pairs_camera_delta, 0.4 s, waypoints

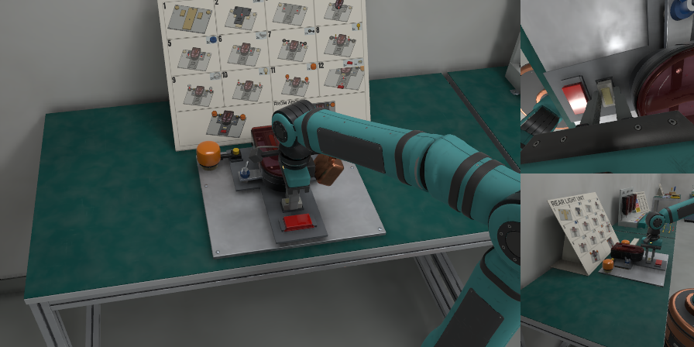R 74 61 1382, -1 73 68, -18 -67 72, 23. Base. Camera 1035, 1 -73 -68

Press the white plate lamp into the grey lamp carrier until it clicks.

position x=+0 y=+0 z=+0 grip=-22 | base forward=+0 left=+0 turn_left=+0.0
